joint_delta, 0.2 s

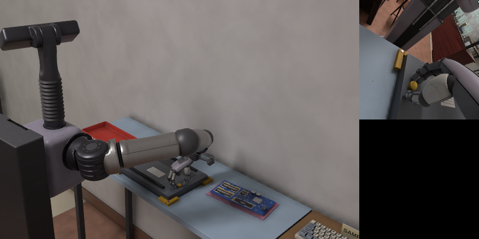R joints 100 39 54 74 139 85 53, 464 -172 44, 1 -1 -100, -84 54 -1, 24, tips 13 21 104, 20 58 105, 6 58 105, -8 34 55. Torso joints 743. Base. Camera -658 -1068 991, 70 57 -43, 64 -77 3

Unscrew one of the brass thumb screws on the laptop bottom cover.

R538618474616544297758501t500500500i500500500m500500500r500500500 B500500500
